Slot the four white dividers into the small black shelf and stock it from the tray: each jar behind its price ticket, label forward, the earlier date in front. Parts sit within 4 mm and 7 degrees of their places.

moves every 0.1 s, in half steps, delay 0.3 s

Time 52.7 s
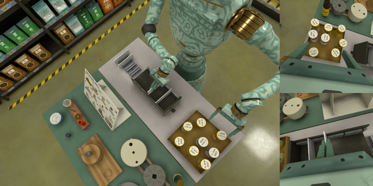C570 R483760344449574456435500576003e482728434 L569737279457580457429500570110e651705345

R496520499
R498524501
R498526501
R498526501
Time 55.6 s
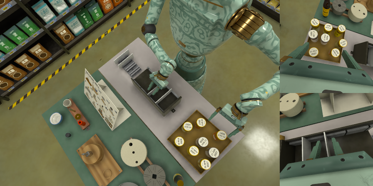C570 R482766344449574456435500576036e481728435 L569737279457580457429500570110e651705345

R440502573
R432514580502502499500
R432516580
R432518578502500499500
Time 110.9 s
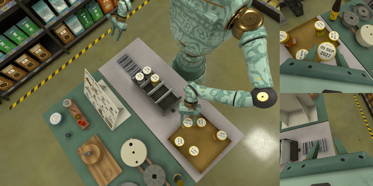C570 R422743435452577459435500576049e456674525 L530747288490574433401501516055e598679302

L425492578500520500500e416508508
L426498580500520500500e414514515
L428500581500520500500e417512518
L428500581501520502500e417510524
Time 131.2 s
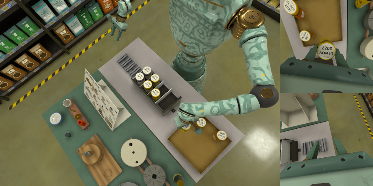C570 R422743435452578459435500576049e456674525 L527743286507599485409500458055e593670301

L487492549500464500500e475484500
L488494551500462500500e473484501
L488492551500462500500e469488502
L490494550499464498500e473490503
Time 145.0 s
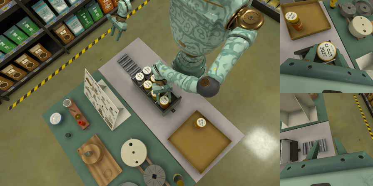C570 R422743435452578459435500576049e456674525 L501755319510574434401500485055e547683317

hold
L503502503
L503502501
hold
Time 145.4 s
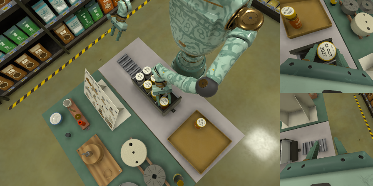C570 R422743435452577459435500576049e456674525 L501759320510574434401500485055e547685318

L500496500500500500500
hold
hold
hold
hold
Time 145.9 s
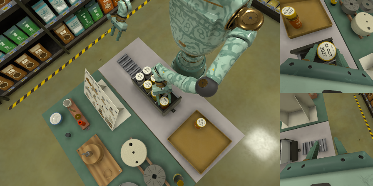C570 R422743435452578459435500576049e456674525 L501759320510574434401500485055e547685318

L501500502500500500510
L501500502500500500506
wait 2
L502494499
L502478499
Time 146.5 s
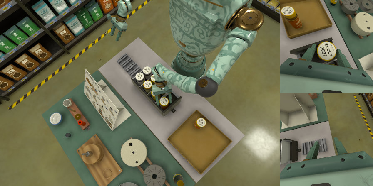C570 R422743435452577459435500576049e456674525 L501759320510574434401500485061e547685318

L502458499
L502434499500492500500
L511430494500480500500
L536458481500472500500
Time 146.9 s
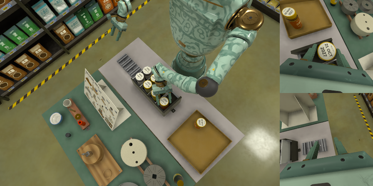C570 R422743435452577459435500576049e456674525 L501756320510574434401500486061e547682317

L560494467502468499500
L574522458502468499500
L580536456502468499500
L581536458501468502500
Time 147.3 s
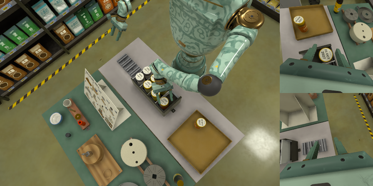C570 R422743435452577459435500576049e456674525 L506745317519575436404499471061e550673313

L583532457501466502500
L583528457502468499500
L584528456502468499500
L582526455501468502500
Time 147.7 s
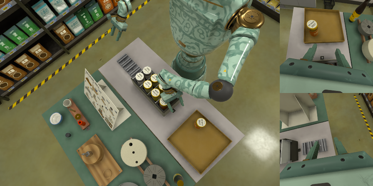C570 R422743435452577459434500576049e456674525 L524752307533576444415499448061e562675307

L579522458501470502500
L570518463501474502500
L559516469500478500500
L545512476500482500500
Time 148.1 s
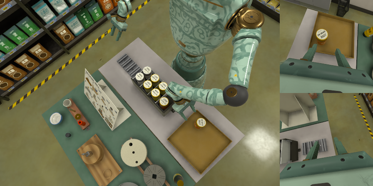C570 R422743435452577459434500576049e456674525 L542759297545577455430499429061e576677303

L530508483500488500500
L516502492500494500500
hold
hold
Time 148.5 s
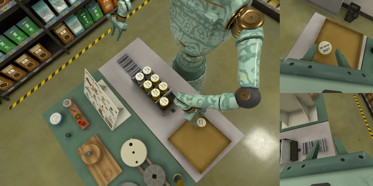C570 R422743435452577459435500576049e456674525 L554762291551577463442499418061e584678302

L502514499502502499505
L506528498
L506536498
L504538501
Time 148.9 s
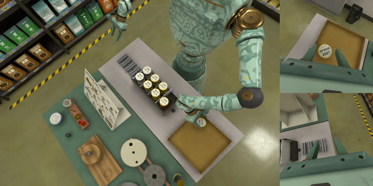C570 R422743435452577459435500576049e456674525 L555763290552577464443500418061e585679302

L502534499
L500526500
L501514502
hold
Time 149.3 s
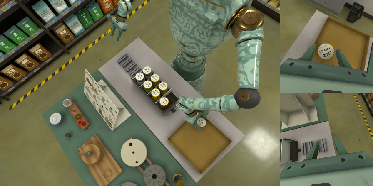C570 R422743435452577459435500576049e456674525 L556771290552577464443501418066e583684304

hold
L500500500501500502482
hold
hold
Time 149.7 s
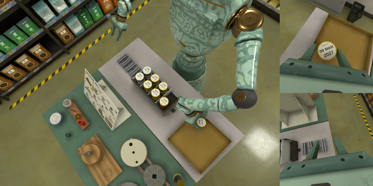C570 R422743435452577459435500576049e456674525 L556773290552577464443500418066e583685304

hold
L503498501500500500492
L502490499500504500500
L500480500500510500500
L497468499498520501500
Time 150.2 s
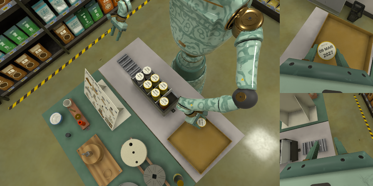C570 R422743435452578459435500576049e456674525 L556773290551578464442500418056e583685304

L497462499498528501500
L498460501500532500500
L495456504500534500500
L490456508499536498500
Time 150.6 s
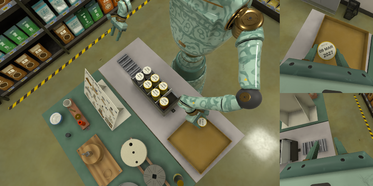C570 R422743435452577459435500576049e456674525 L556768290545578457431499427056e588681303

L487460511499536498500
L484464514500536500500
L482466517500536500500
L481468517500536500500
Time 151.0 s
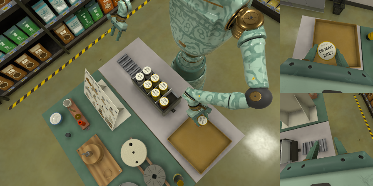C570 R422743435452577459435500576049e456674525 L554759291532578446414500448056e594677302

L481468517500534500500
L479468520498534501500
L479468520498536501500
L478470522500536500500
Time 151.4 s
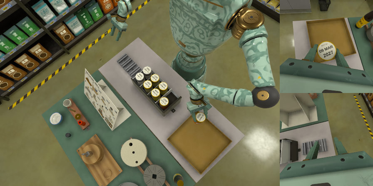C570 R422743435452577459435500576049e456674525 L550753295516578439403500474055e598675302

L476474523500536500500
L475478525500536500500
L473480526500536500500
L473482526500536500500
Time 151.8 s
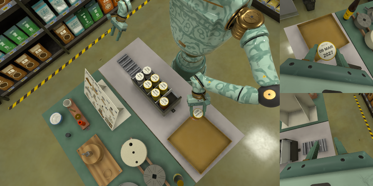C570 R422743435452577459435500576049e456674525 L544747299499577437400499502055e602673302

L474484528500536500500
L472486531499536503500
L472488531499536503500
L472490531500536500500
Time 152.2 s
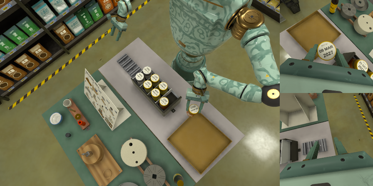C570 R422743435452577459435500576049e456674525 L538744305482578440404500529055e605673303

L472490531500536500500
L472490529500536500500
L472492531500536500500
L472494531500534500500e497492499
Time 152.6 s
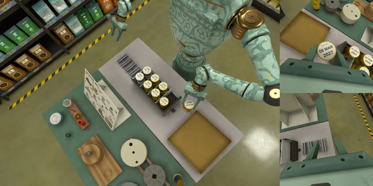C570 R422743435452577459435500576049e456674525 L532742312465577447416499554055e607673303

L472496531501536502500e494490502
L471496531501536502500e498492501
L473496532500536500500
L473496532500536500500
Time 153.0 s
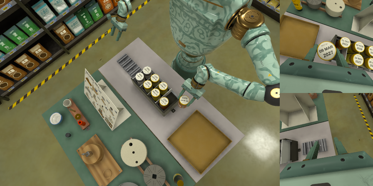C570 R422743435452578459435500576049e456674525 L525741318452577459434499575055e606671303

L473496532501536502500
L472496531499536503500
L474498530500534500500
L477498527500532500500
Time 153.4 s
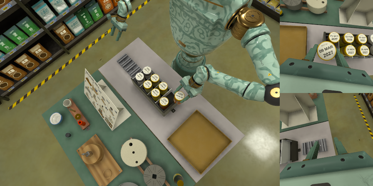C570 R422743435452578459435500576049e456674525 L519741325442577473457499590055e606670303

L481496524500528500500e496502499
L484496520500522500500
L491496516501516502500
L494494508
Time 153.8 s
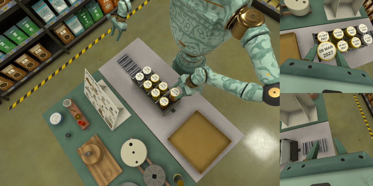C570 R422743435452578459435500576049e456674525 L513741331438577488481500598055e603669302

hold
L502496499500500500500
hold
hold
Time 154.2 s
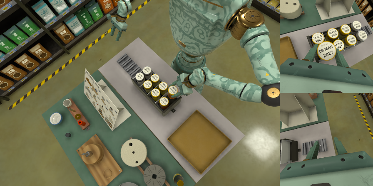C570 R422743435452577459435500576049e456674525 L511741333437577493488500599055e602669302

L497516497498500501500
L492538494498502501500
L494552496
L499556498
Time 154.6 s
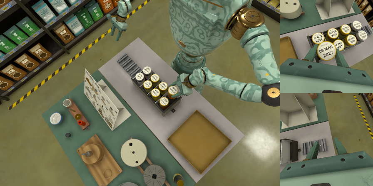C570 R422743435452577459435500576049e456674525 L511743332437577492488500599055e602670302

L503550501
L503540503
L503526501
L503514501
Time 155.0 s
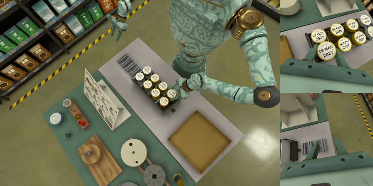C570 R422743435452578459435500576049e456674525 L510755332436577493489500599055e598677302

hold
hold
hold
hold
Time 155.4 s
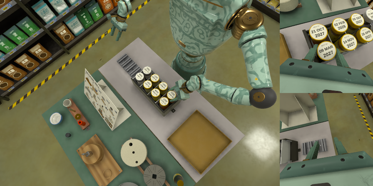C570 R422743435452577459435500576049e456674525 L510759332436577492489501599055e597680303

L502496499500500500500
hold
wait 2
L499500503500500500510
L499500503500500500506
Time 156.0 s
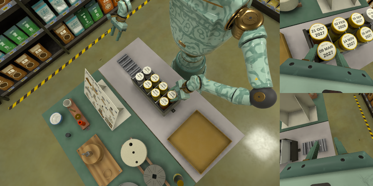C570 R422743435452578459435500576049e456674525 L510759331437577492489501599055e598680303

hold
hold
L502492499
L502474499
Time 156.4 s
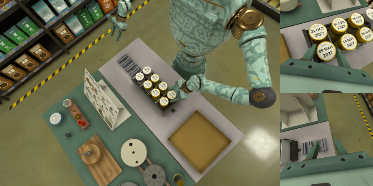C570 R422743435452577459435500576049e456674525 L510759332437577492489501599061e597680303

L500452500502498499500
L501430497
L502418493
L505422484
